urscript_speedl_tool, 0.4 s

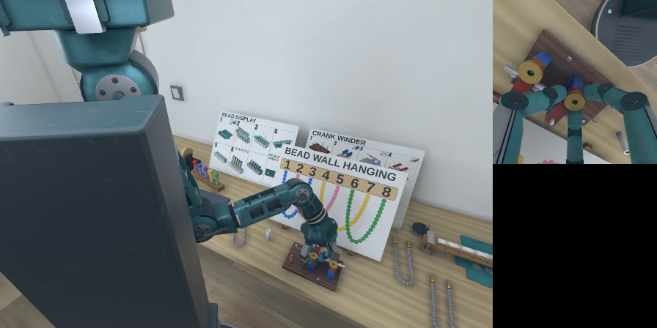R 186 659 474, -1 100 -1, -93 0 36, 26, tips 0 -21 152, 19 11 152, -19 11 152. Base. Camera 738, -2 56 83, 100 3 0

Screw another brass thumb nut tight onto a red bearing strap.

speedl(in_tool([0.000, -0.003, 0.001, 0.02, -0.01, -0.33]), a=5)
rq_move(242)
set_thumb([0.000, 0.004, -0.001])
set_index([-0.005, -0.003, -0.002])
set_middle([0.005, -0.003, -0.002])
set_base([0.000, 0.000, 0.000])
